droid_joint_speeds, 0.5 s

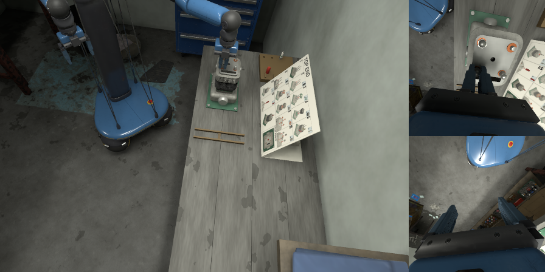R joints 3 -40 143 0 -98 -3, 217 -222 193, 10 0 -99, 0 100 0, 94. L joints 5 35 67 0 -102 -51, 635 264 210, 0 0 -100, 72 69 0, 13. Torso joints 835. Base. Camera 1225 -406 1046, -35 37 -86, 63 78 8

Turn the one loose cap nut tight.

[0.00, 0.00, 0.00, 0.00, 0.00, 0.00, 0.00, 0.00, -0.01, 0.01, -0.01, 0.00, -2.18, 1.00, 0.000, 0.000, 0.000, 0.000]
